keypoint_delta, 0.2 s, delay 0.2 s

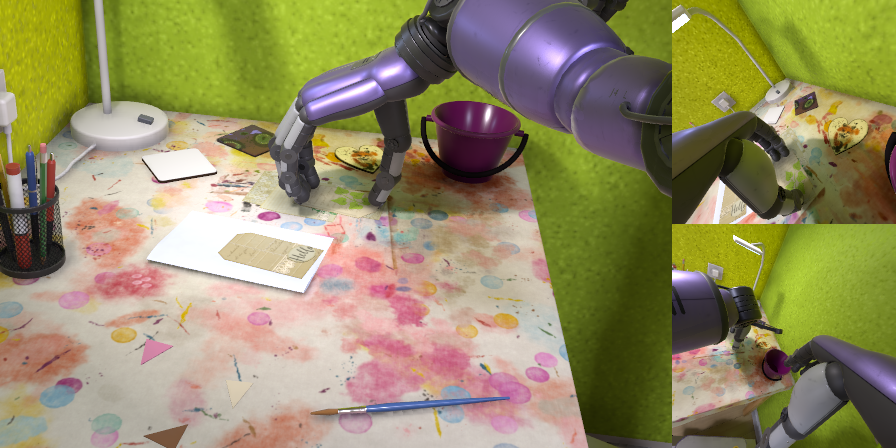R 412 330 1084, -5 100 -7, -64 2 77, 168, tips 26 -19 216, 37 182 218, 7 183 219, -22 184 213, -49 181 180. L 50 561 1115, -1 100 3, 96 2 -29, 81, tips 27 -28 217, 36 -133 219, 7 -137 220, -22 -129 213, -48 -133 191. Camera 591, 4 49 87, 100 -7 0

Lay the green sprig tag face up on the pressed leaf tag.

R500500500 L500499500516500494484500504t499510500i500486500m500492500r500483500l501488500
